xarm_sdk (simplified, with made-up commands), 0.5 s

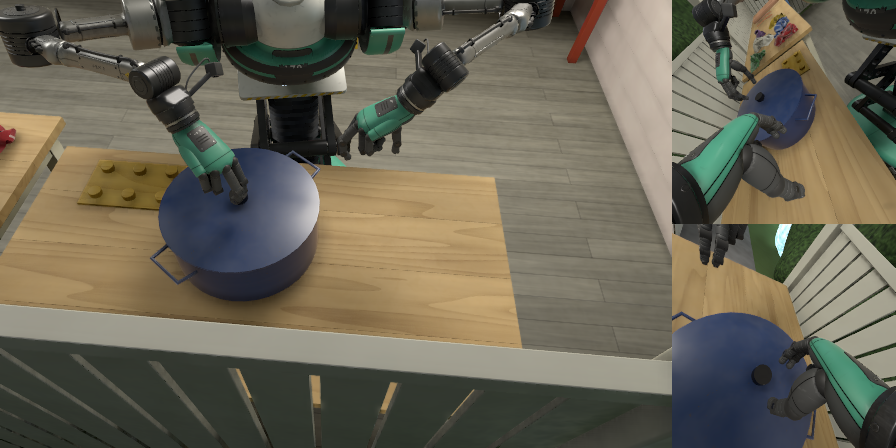R 487 -156 192, 1 -1 -100, 75 66 0, 54, tips 15 12 124, 24 81 125, 6 81 125, -10 40 66, -21 39 60. L 430 134 199, 0 0 -100, 1 100 0, 83, tips 15 2 124, 24 -96 126, 6 -96 125, -10 -40 66, -21 -39 60. Base. Camera 1079 -38 854, -58 9 -81, 13 99 2
right.set_servo_cartesian([486.6, -156.2, 192.4, -179.9, 1.0, 131.3])
right.set_gripper_position(482)
right.move_thumb(14.8, 11.7, 124.3)
right.move_index(23.7, 81.0, 125.4)
right.move_middle(6.2, 81.3, 125.2)
right.move_ring(-9.7, 40.3, 66.1)
right.move_little(-21.4, 39.2, 59.8)
left.set_servo_cartesian([429.7, 133.8, 198.9, -179.8, -0.1, 179.2])
left.set_gripper_position(732)
left.move_thumb(14.8, 2.1, 124.4)
left.move_index(23.8, -95.6, 125.6)
left.move_middle(6.0, -95.6, 125.2)
left.move_ring(-9.7, -40.4, 66.1)
left.move_little(-21.1, -39.2, 59.5)
base.move(0.0, 0.0, 0.0)

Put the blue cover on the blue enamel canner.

right.set_servo_cartesian([452.8, -237.7, 248.4, -180.0, 0.3, 131.3])
right.set_gripper_position(484)
right.move_thumb(14.7, 11.8, 124.3)
right.move_index(23.7, 81.2, 125.4)
right.move_middle(6.1, 81.8, 125.1)
right.move_ring(-9.8, 40.9, 65.3)
right.move_little(-21.3, 39.2, 59.9)
left.set_servo_cartesian([434.8, 186.3, 251.1, -179.8, -0.2, 179.2])
left.set_gripper_position(736)
left.move_thumb(14.8, 2.3, 124.3)
left.move_middle(6.0, -95.4, 125.2)
left.move_ring(-9.7, -40.4, 65.4)
left.move_little(-20.9, -39.2, 59.5)
base.move(0.0, 0.1, 0.0)
